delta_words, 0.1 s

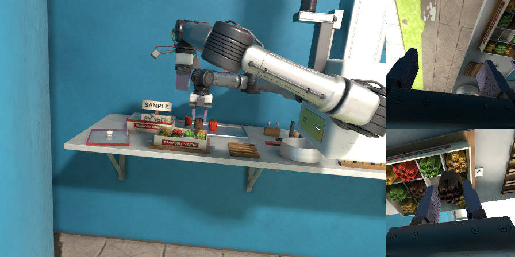R 51 287 1344, 1 100 0, 100 -1 -6, 38. L -24 120 1070, 0 100 0, 4 0 100, 94. Base. Camera 407, 2 24 97, 100 -8 0

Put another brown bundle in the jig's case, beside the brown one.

R left 33 down 2 near 27 tipaway 0 close 2 B500500500
